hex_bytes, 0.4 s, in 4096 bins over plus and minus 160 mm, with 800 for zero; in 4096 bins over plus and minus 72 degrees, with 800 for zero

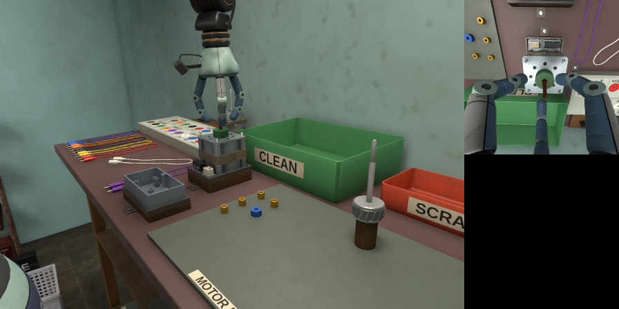R -32 147 721, 1 100 -1, -12 1 99, 50, tips 0 -33 146, 28 17 147, -29 16 147. Base. Camera 300, -1 31 95, 100 5 0

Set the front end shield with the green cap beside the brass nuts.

80F83692C8057FE821A67800800800800800800800800800800800800
